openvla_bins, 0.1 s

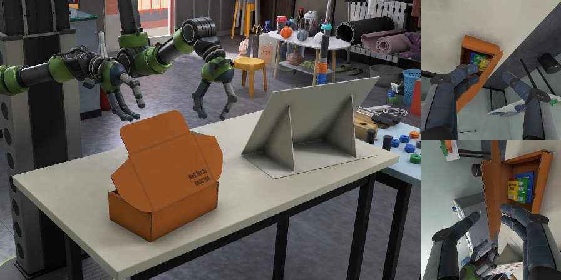R -190 -77 1439, 58 78 -25, -47 57 67, 34, tips 0 -28 145, 12 24 146, -12 24 146. L 6 -72 1534, -12 99 -2, 90 10 -42, 40, tips 0 29 146, 12 -28 147, -12 -28 146. Base. Camera 1555, 3 -92 -38

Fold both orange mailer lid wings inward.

123 131 119 144 128 132 80 128 128 128 128 128 128 128 128 128 128 128 128 128 128 128 81 128 128 128 128 128 128 128 128 128 128 128 128
